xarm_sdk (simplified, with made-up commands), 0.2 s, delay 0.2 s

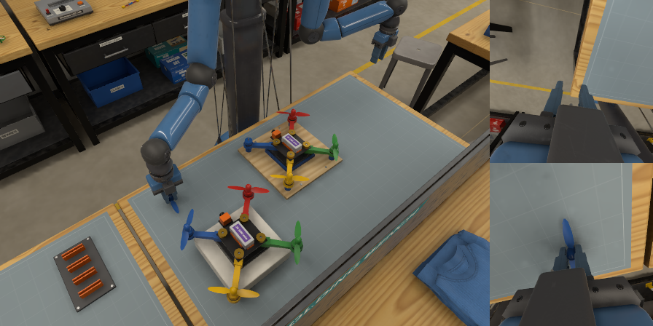R 382 -530 821, 0 0 -100, 4 -100 0, 17. L 191 480 910, 0 0 -100, 18 -98 0, 33. Base. Camera 1003 -582 1720, -55 29 -78, 47 89 0
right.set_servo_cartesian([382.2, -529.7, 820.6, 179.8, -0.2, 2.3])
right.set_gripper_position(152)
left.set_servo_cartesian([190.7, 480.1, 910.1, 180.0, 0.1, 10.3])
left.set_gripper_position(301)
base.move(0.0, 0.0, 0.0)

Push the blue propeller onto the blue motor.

right.set_servo_cartesian([378.1, -507.2, 882.2, 179.9, 0.0, -0.3])
right.set_gripper_position(0)
left.set_servo_cartesian([190.7, 480.2, 910.1, 180.0, 0.1, 10.3])
base.move(0.0, -0.1, 0.0)
